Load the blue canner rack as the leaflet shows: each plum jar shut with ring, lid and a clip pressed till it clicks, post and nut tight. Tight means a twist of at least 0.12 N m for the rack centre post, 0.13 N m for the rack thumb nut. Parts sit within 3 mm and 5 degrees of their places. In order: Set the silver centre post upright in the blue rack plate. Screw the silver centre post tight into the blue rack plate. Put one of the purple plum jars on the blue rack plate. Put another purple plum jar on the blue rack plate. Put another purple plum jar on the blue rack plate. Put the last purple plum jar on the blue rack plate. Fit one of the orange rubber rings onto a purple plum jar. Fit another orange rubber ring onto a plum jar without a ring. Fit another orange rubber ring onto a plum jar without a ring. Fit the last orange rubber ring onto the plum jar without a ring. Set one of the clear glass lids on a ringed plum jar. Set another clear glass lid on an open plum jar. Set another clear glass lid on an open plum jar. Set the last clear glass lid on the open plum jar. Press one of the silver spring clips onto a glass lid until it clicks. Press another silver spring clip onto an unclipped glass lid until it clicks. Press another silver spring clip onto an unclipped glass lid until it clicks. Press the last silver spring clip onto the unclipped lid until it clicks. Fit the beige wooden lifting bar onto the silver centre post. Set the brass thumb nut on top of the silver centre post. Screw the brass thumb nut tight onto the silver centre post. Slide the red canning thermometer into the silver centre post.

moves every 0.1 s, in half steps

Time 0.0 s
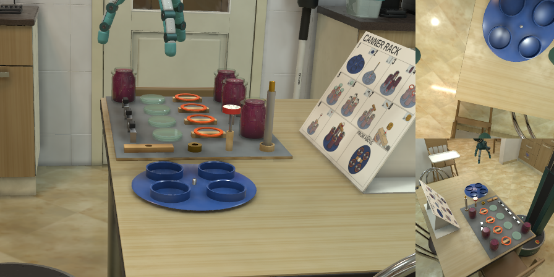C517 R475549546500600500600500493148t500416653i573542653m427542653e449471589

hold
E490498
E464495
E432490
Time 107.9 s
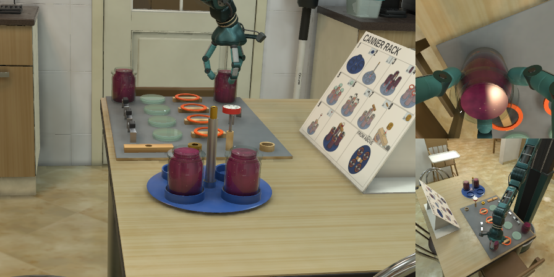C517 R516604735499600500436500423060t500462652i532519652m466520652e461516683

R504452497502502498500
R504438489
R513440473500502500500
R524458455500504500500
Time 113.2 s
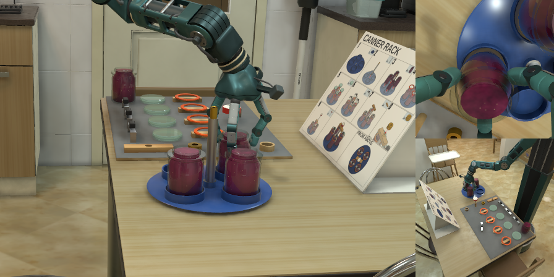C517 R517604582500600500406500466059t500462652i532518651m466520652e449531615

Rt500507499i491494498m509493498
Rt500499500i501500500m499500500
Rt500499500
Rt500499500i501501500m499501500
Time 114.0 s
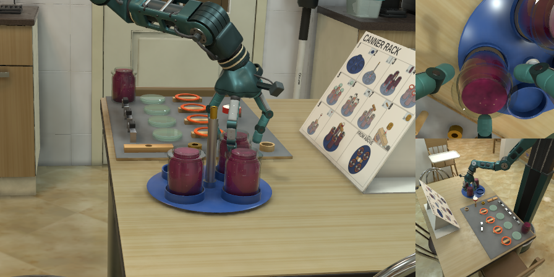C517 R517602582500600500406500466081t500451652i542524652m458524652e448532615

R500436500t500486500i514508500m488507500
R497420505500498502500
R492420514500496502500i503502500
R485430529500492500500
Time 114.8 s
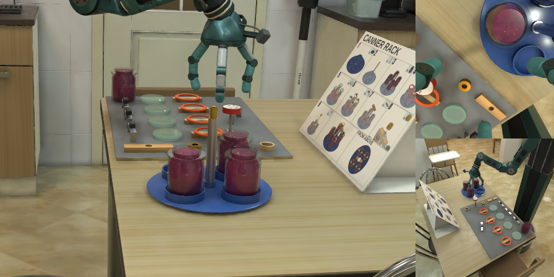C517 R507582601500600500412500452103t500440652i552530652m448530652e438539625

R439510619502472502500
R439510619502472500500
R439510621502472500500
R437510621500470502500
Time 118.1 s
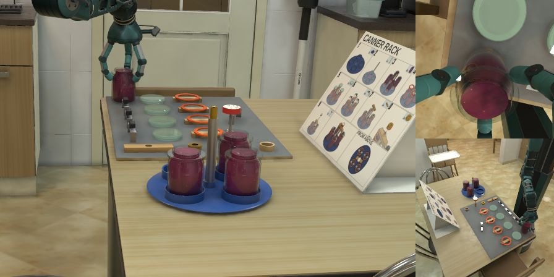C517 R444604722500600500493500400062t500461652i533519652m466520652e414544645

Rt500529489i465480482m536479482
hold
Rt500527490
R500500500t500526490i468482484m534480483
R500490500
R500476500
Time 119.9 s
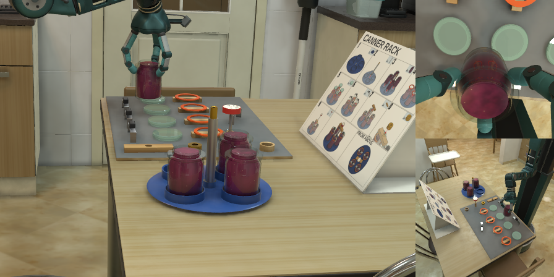C517 R466590678500600501476501403059t500462651i532519652m467519652e401544637

R544500396498510500500
R540500397498512500500
R540500397498512498500
R537500393498510500500
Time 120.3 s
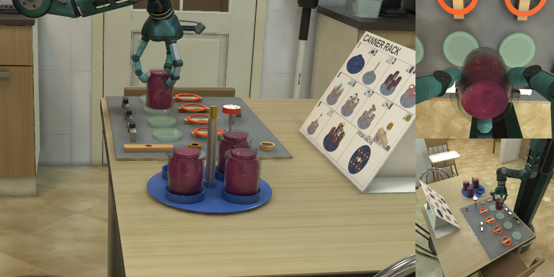C517 R474590656500600501468501405059t500462651i532519652m467519652e403544642

R533498392498510500500
R531498393498512500500
R529500393498512500500
R527498391498510500500
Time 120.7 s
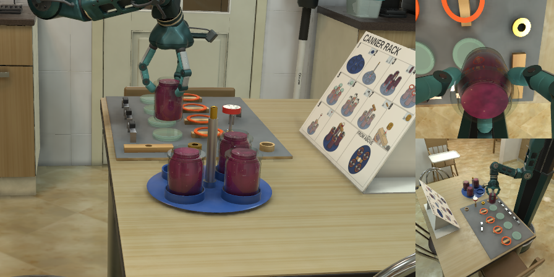C517 R481591633500600502460502408059t500462651i532519652m467519652e412544642

R524498390496510501500
R524498390496512501500
R522498390498512500500
R520498390498510500500
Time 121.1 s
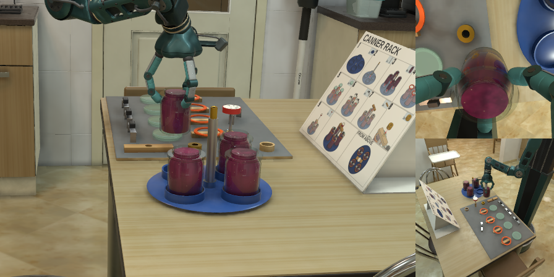C517 R486591609500600501453501412059t500462651i532519652m467519652e424543634

R516498391498510500500
R515498392498512500500
R514498400498510500500
R513500414498508500500t500525491i468483484m533479483
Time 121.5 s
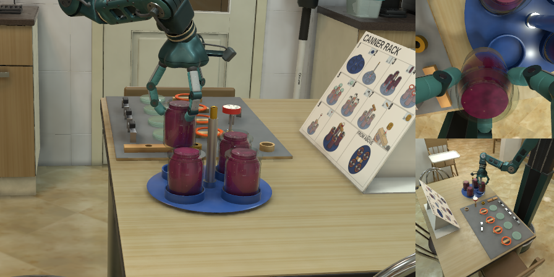C517 R489591587500600501446501416059t500462651i532519652m467519652e433539621

R509504437498506500500i468483484m533479483
R505506458498504500500i468483484m533479483
R500502480i468483484m533479483
Ri468483484m533479483
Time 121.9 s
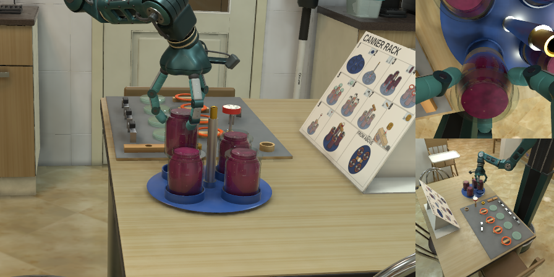C517 R490592579499600500444500417059t500462651i532519652m467519652e437536614

Ri468483484m533479483
Ri468483484m533479483
R500498502i468483484m533479483
Ri468483484m533479483
Ri468483484m533479483
R500498502i468483484m533479483
Ri468483484m533479483
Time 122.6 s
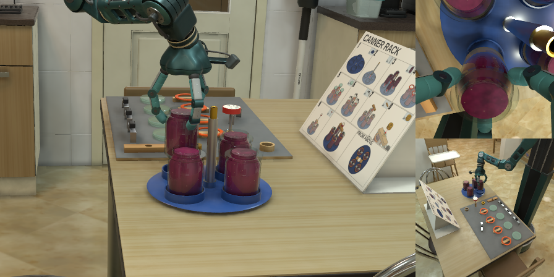C517 R490593579499600500444500417059t500462651i532519652m467519652e437536614

Ri468483484m533479483
R500496500i468483484m533479483
Ri468483484m533479483
R500504500i468483484m533479483
R500516500500502498500i468483484m533479483
R498524500i468483484m533479483
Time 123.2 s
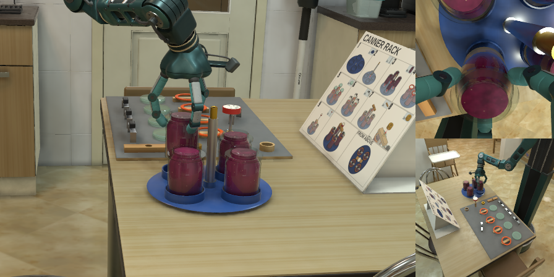C517 R490595579500600500443500418059t500462651i532519652m467519652e436536614

R498528500i468483484m533479483
R500526500i468483484m533479483
R500522500i468483484m533479483
R500518500i468483484m533479483
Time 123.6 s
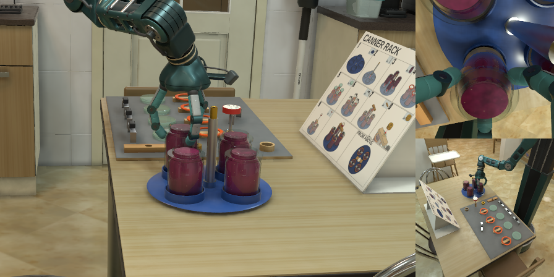C517 R490601579500600500443500418059t500462651i532519652m467519652e436536614

R500516500i468483484m533479483
R500512500i468483484m533479483
R500508500i468483484m533479483
R498504500i468483484m533479483
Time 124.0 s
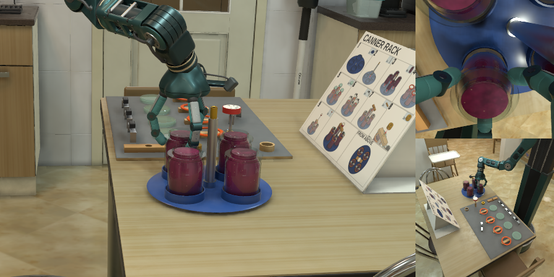C517 R490604579500600500443500418059t500462652i532519652m467519652e437536614

Ri468483484m533479483
Ri468483484m533478483
R500500502i468483484m533478483
Ri468483484m533478483
R500502500t500513497i483491495m518488494
R500502500502502500500t500500499i500500501m501500500
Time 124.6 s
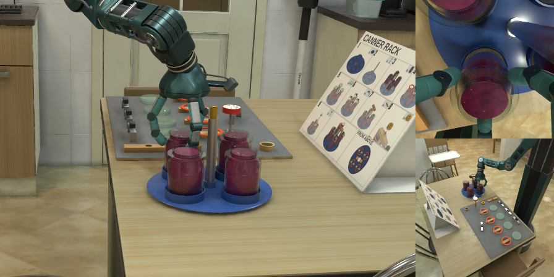C517 R490604579500600500443500418060t500462652i532519652m466519652e437536614

Rt500499500i501500500m499500500
R498502500500500500500t500499500i501501500m499501500
R498502500500498500500t500499500i501501500m499501500
R500500500t500498500i502501500m498501500
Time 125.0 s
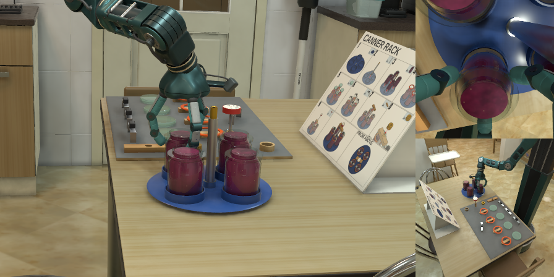C517 R490604579500600500443500418065t500459652i535520652m464521652e437536613

R500490500t500491500i509505500m492504500
R498474500500500498500t500489500i511506500m491505500
R498454502497500496500t500492500i508505500m493504500
R501434504497500496500
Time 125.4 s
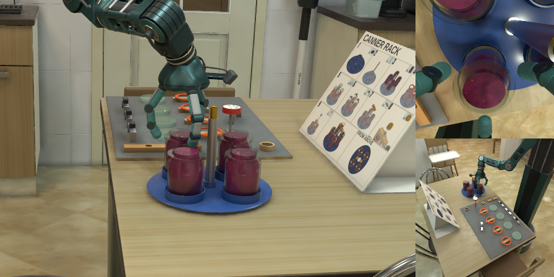C517 R490599579501600499443500418084t500449652i544525652m457525652e436537615

R502430512497498494500
R502442524495494495500
R506466546497486496500
R511488569500480498500
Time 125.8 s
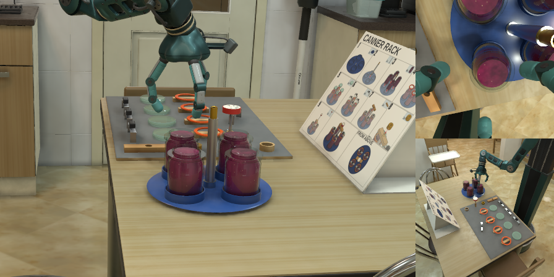C517 R491587584506600497448500415086t500449652i545526652m456526652e434539619

R511504592500474500500
R506514611500468500500
R503518624500462500500
R497520629500460500500
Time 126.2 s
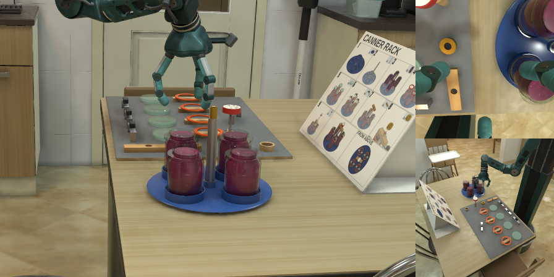C517 R492589607506600497469499405086t500449652i545526652m456526652e430542629

R499520626500458500500
R507522625502456500500
R521528614502458500500
R536538597502464502500
